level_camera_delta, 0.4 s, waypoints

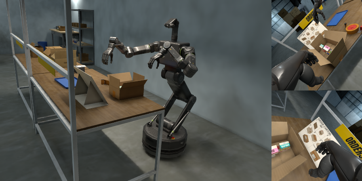R -231 424 1999, 0 100 -1, -43 -1 -90, 66, tips 15 6 125, 21 88 125, 4 87 125, -12 88 122, -28 90 109. L 183 430 1932, -5 100 -2, 96 6 28, 52, tips 15 -14 124, 21 -80 126, 4 -81 125, -13 -81 121, -27 -83 109. Base. Camera 1491, 2 32 95, 100 -5 0

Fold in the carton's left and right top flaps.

R500501500501500499500t500500500i500501500m500500500r500500500 L506499523500503500501t500500500i500500500m500500500r500500500l500500500 B500500500
